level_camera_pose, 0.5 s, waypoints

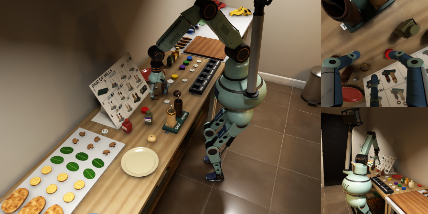R -29 951 1322, 0 100 -1, -100 0 -4, 76, tips 0 -46 147, 40 23 147, -40 23 146. Base. Camera 1088, -1 63 78, 100 1 0
R493738580500600499400500496076t500500500i500500500m500500500 B500500500

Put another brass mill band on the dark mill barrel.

R489745608500600499400500504077m500501500
